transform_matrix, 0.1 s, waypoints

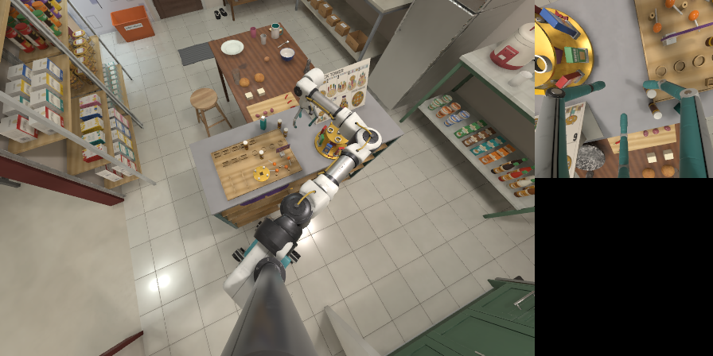R 327 -731 164, 0 0 -100, 95 32 0, 81, tips 0 -47 200, 42 24 199, -39 23 199. Base. Head -50 68. Camera 23 -57 1040, 24 -28 -93, -76 -65 0
matrix: -0.320 0.947 -0.005 0.327 0.947 0.320 0.000 -0.731 0.002 -0.004 -1.000 0.164; gripper: 0.081; thumb: 0.000 -0.047 0.200; index: 0.042 0.024 0.199; middle: -0.039 0.023 0.199
base: 0.000 0.000 0.000
head: -0.865 1.186

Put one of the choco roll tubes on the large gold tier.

matrix: -0.330 0.944 0.000 0.381 0.944 0.330 0.002 -0.702 0.002 0.001 -1.000 0.141; gripper: 0.060; thumb: 0.000 -0.035 0.200; index: 0.032 0.018 0.199; middle: -0.029 0.017 0.199
base: 0.000 0.000 0.001
head: -0.864 1.186
